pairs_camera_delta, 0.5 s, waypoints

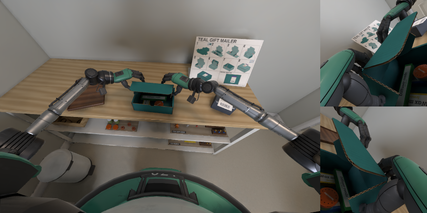R 47 -103 595, -42 24 87, -67 -74 -12, 70, tips 17 4 124, 21 90 126, 4 89 125, -13 90 121, -27 91 108. L -124 -122 606, 50 32 80, -76 61 23, 58, tips 13 -9 124, 21 -83 125, 4 -81 125, -13 -77 122, -28 -79 110. Base. Head 2 50. Camera 560, 0 -60 -80

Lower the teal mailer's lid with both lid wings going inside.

R: position x=+37 y=+9 z=-27 rotation rx=-8.0 ry=+9.0 rz=-3.3 grip=-1 thumb thumb_x=-2 thumb_y=+0 thumb_z=+0 index index_x=+0 index_y=+0 index_z=+0 middle middle_x=+0 middle_y=+0 middle_z=+0 ring ring_x=+0 ring_y=+0 ring_z=+0 little little_x=+0 little_y=+0 little_z=+0 | L: position x=-5 y=+20 z=+28 rotation rx=+11.7 ry=+5.2 rz=-1.3 grip=-2 thumb thumb_x=+2 thumb_y=-2 thumb_z=+0 index index_x=+0 index_y=+2 index_z=+0 middle middle_x=+0 middle_y=+0 middle_z=+0 ring ring_x=+0 ring_y=+0 ring_z=+0 little little_x=+0 little_y=+0 little_z=+0 | base forward=+0 left=+0 turn_left=+0.0
